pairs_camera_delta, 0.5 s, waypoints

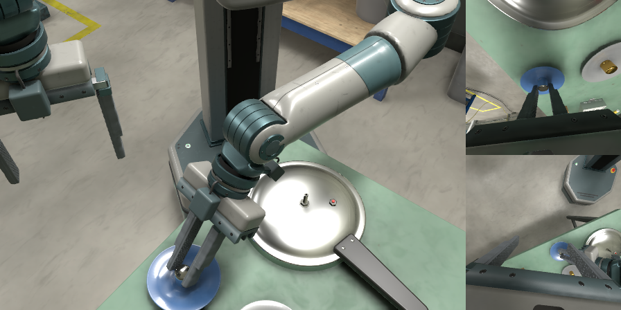R -223 6 605, 0 63 78, 95 -24 19, 128. L -78 181 707, -42 82 39, 68 57 -47, 27. Camera 701, 0 -63 -78

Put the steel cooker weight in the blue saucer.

R: position x=+0 y=+0 z=+0 rotation rx=-0.1 ry=+0.0 rz=+0.0 | L: position x=+1 y=+0 z=-1 rotation rx=+0.1 ry=+0.1 rz=-0.1 grip=+43
